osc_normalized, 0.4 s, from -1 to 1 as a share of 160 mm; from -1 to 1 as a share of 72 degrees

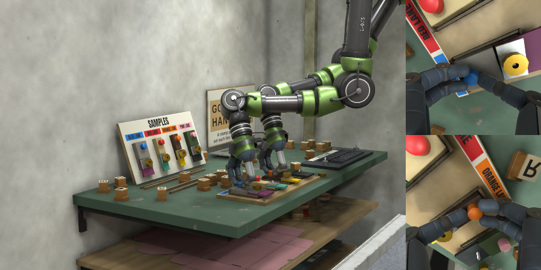R 329 264 32, 10 -6 -99, 86 -50 11, 13, tips 0 -16 129, 12 14 130, -12 14 130. L 331 445 32, 10 -6 -99, -86 50 -11, 10, tips 0 13 129, 12 -14 130, -12 -14 130. Base. Camera -493 1823 435, 56 -81 -16, -82 -57 -1

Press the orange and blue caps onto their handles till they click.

[0.043, -0.051, 0.215, -0.002, 0.002, -0.070, 0.55, 0.000, -0.035, 0.001, 0.000, 0.041, 0.001, 0.000, 0.040, 0.000, 0.002, 0.007, 0.081, 0.000, 0.000, 0.000, 0.70, 0.000, 0.037, 0.002, 0.000, -0.036, 0.001, 0.000, -0.031, -0.002, 0.000, 0.000, 0.000]
